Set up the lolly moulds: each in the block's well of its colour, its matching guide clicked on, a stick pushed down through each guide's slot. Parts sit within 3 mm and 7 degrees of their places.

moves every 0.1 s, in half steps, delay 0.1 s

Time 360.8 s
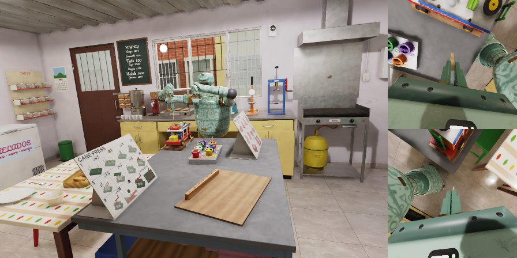C512 R449575803510598482413500450001e417548876 L507577731500600500518500598009e576538720

L507520396498504502500
L507520394
L507520396498504502500
L507520396
L507520394498502500500
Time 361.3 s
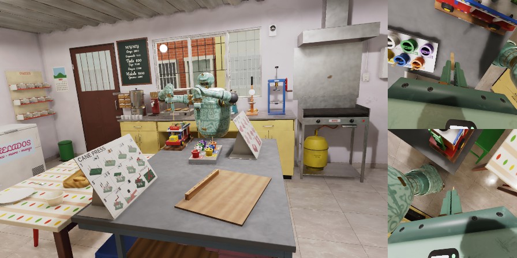C512 R449575803510598482413500450001e417548876 L509583703500600501521499598009e577546718

L505520398498504500500
L505520406
L504516428
L503508454496502500500
L501502478
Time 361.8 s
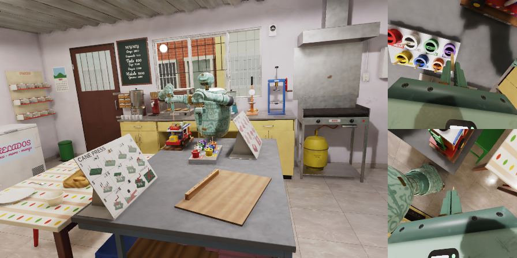C512 R449575803510598482413500450001e417548876 L511589678500600501524499597009e568550718

hold
L500498502
hold
hold
L504502504
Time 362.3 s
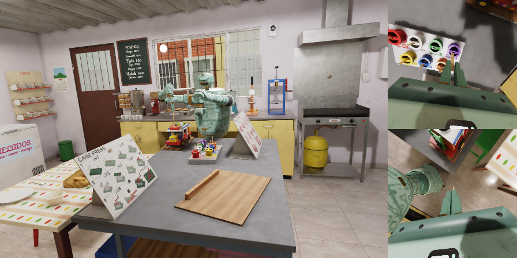C512 R449575803510598482413500450001e417548876 L512589675500600500524500597009e566551719

L508506506
L510508508500498502500
L508508508
L506512504
L502516502
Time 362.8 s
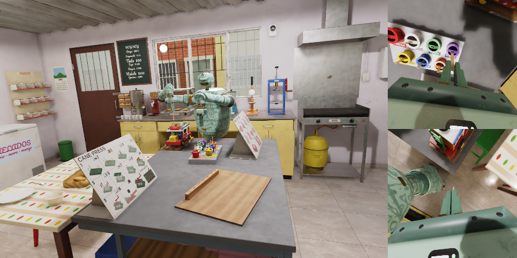C512 R449575803510598482413500450001e417548876 L513591676499600500524500597009e570552718

L500518500
L500516500
L500516502
L502516502
L502510500
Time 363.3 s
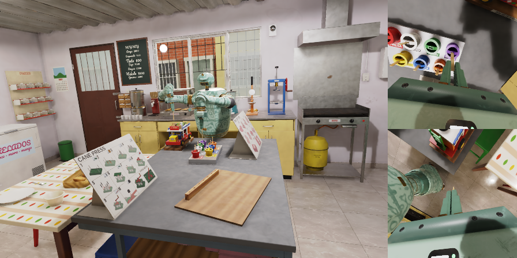C512 R449575803510598482413500450001e417548876 L513596676500600500524500597009e571555718

hold
hold
L500522500
L500540500
L500558500
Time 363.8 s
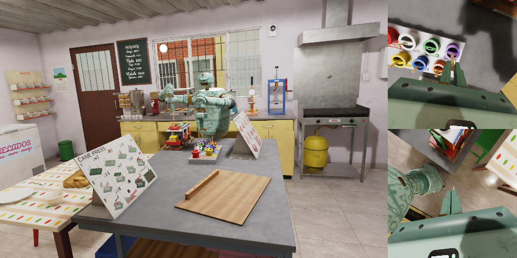C512 R449575804510598482413500450001e417548876 L513599677499600500524501597009e571556718

L500568500
L502568500
L502560500
L500548500
L500538500
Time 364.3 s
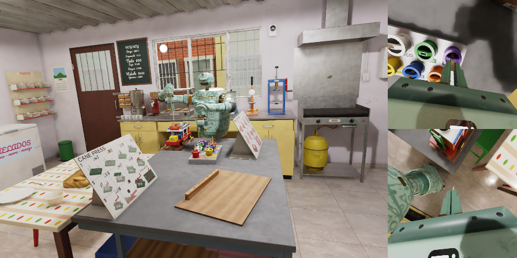C512 R449575803510598482413500450001e417548876 L513613677499600500524501597009e572563718

L500526500
hold
L502512500
hold
hold
R500500500500506500500 L502506500
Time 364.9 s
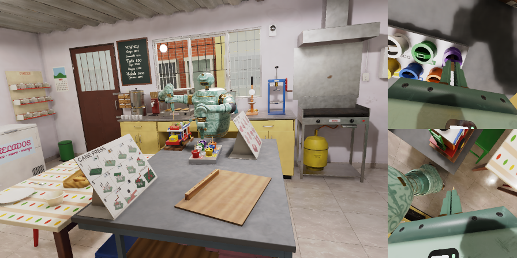C512 R449575804510598482413500450001e417548876 L513615677499600500524501597009e572565718

R498500502502512500500 L500500502500500500515
R496498506502522500500
R494496510502530500500 L500498500
R492498514502534502500 L502484502
R492498512502536502500 L500466502
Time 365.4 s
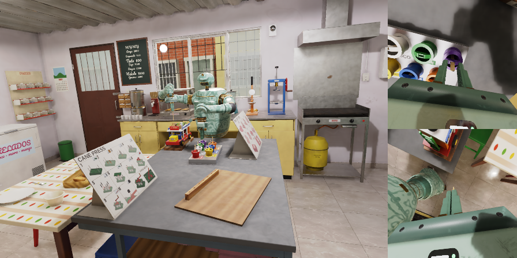C512 R448575805507598482405500468001e417545878 L513615676499600500524501597024e573564718

R494498512502536500500 L502440504
R494498512500536500500 L502418510
R492498512500536500500 L501410526
R492498514500536500500 L501416546
R494498512500536500500 L502432566
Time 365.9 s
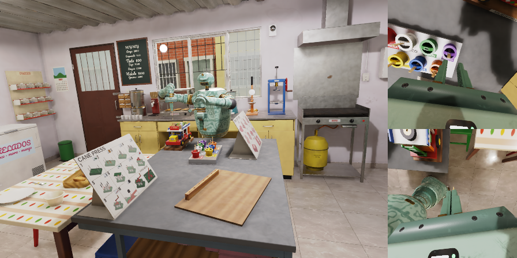C512 R446575808500598481400500502001e418541882 L513596681499600499524501597024e574556717

R494498512500536502500 L502448582
R494498512498536502500 L501460592
R494498510498532500500 L501470596
R494498508498524500500 L501474598
R496498506498516500500 L499476600
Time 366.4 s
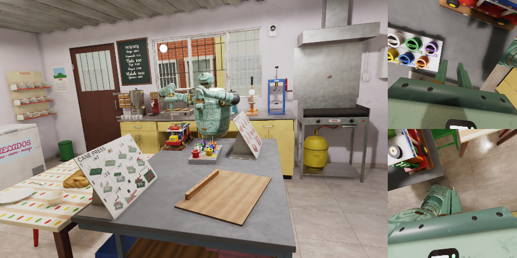C512 R444575811493598481406500534001e419537886 L513583704499600499524502597024e581548718

L501476600502500498500
L501476600
L499476596
L499478588
L500482568
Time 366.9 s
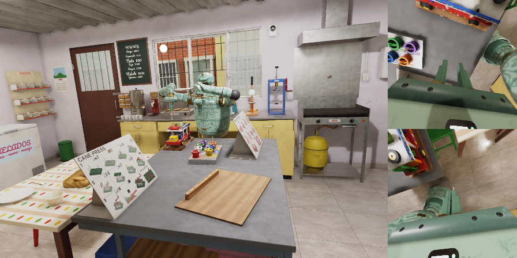C512 R443574811492598481408500539001e419536887 L512577730499600499524502597024e582540719

L501488544
L501496520
hold
L500500502
hold
hold
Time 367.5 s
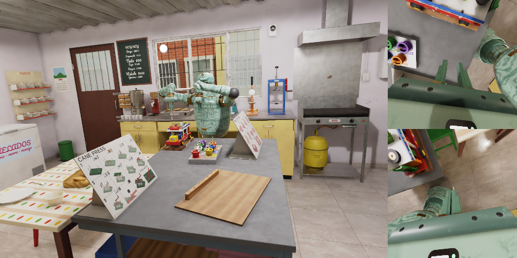C512 R443574811492598481408500539001e419536887 L512575738499600499524501597024e580536720

hold
B498501504
B494504515
B487509529
B480513544
B474515556
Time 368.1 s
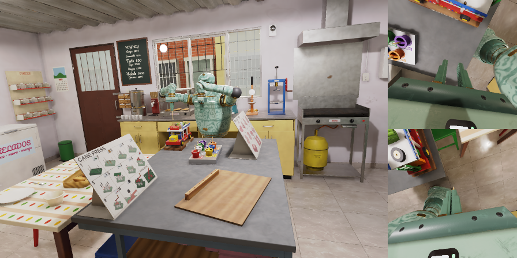C512 R448575807493598480406501535001e421537881 L520575737500600499519501598024e589536723

B471517564
L502498504500500500500 B469518568
B468519569
B470518566
B473516559
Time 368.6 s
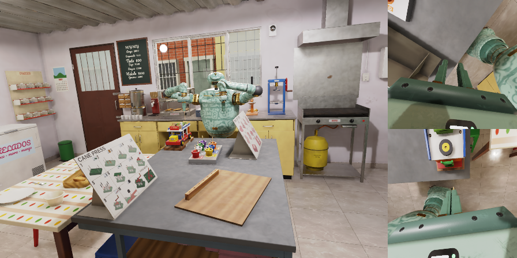C512 R480575789498598479401500511001e436536855 L567575739499600500495500600024e637536741

B478513549
B484510536
B491506521
B497502509
B503501506
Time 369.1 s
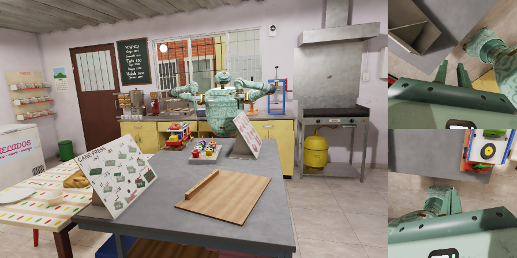C512 R504574782501598479400500494001e449536839 L598574747499600499478501598024e666536761

B508502512
B511504520
R504500498 B514505527
B518506533
B521507538
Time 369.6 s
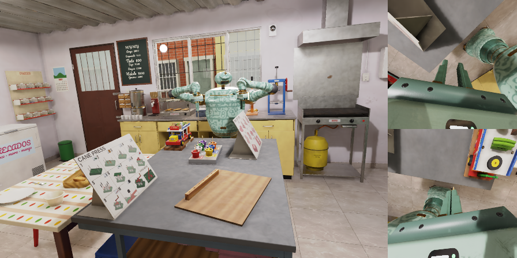C512 R509574773503598479401500488001e451537826 L605575743500600499472500596024e672536761

B522508542
B523509545
B525509547
B525509547
B525509546
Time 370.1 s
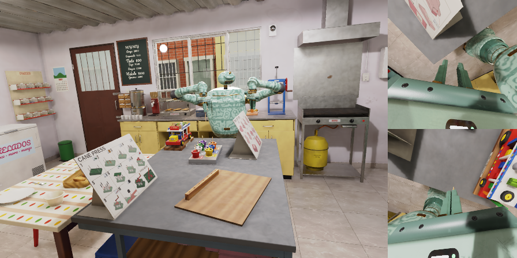C512 R526574749506598480404500472001e459537792 L625574735500600499457501590024e689536764

B523509544
B521508541
B519507536
B517506531
B513504524
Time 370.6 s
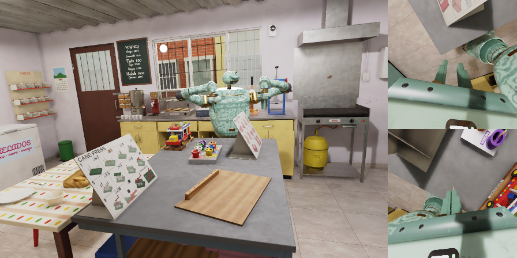C512 R546575728509598481410500457001e473536760 L646575731500600499443500582024e705536770

B509503517
B505502510
hold
hold
hold
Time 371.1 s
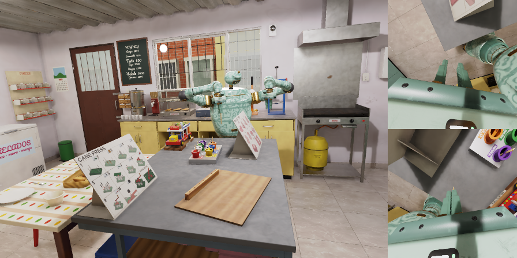C512 R554575721510598482413500452001e480536749 L654575730500600499438500579024e710536773

hold
hold
R490502488500504500500
R477506469500510500500
R460510445502518500500
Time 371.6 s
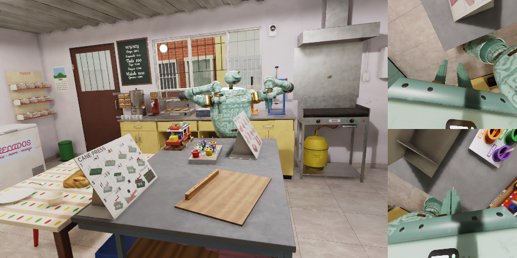C512 R553575720510598482412500453001e479537750 L654575730500600499438500579024e710536773

R444512426502526500500
R436516416500530500500
R437516412500530502500
R435516412500530502500
R435516412498530502500
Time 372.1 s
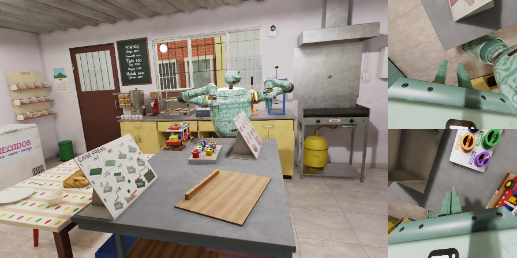C512 R538579700506598482403501474001e477541750 L654575730500600499438501579024e710536773

R435516412498530500500
R437516412498530500500
R435516410498530502500
R437516410496530502500
R439516412496530502500
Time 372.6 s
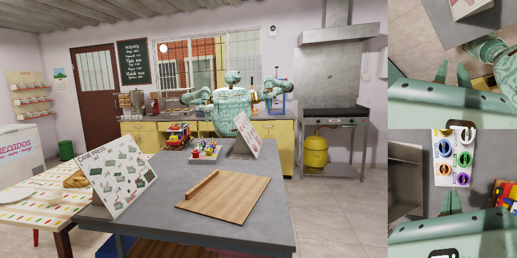C512 R520583676500598482400500503001e482545745 L654575730500600499438501579024e710536773

R440514418496528502500
R454510439496520502500
R471506461496512500500
R487502480496506500500
R496498494498502502500
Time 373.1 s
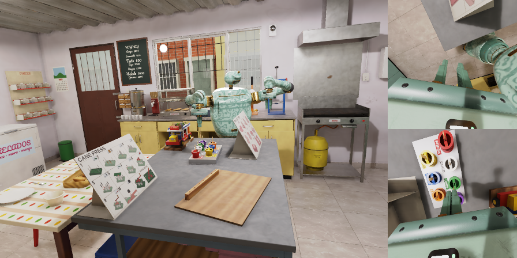C512 R507587657496598481403500524001e493547737 L654575730500600499438501579024e710536773

hold
hold
hold
hold
R500506500
R498512500
